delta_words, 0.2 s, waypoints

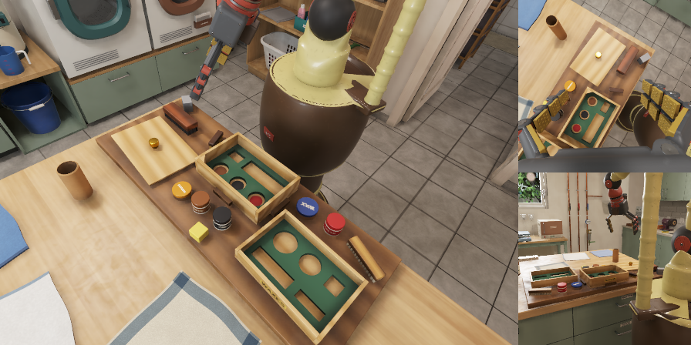R -89 352 566, -39 91 14, 20 -6 98, 132. Camera 1505, 6 76 65, 100 -8 0

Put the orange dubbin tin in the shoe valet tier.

R left 12 down 28 near 24 tipnear 2 cw 11 tipright 4 close 40
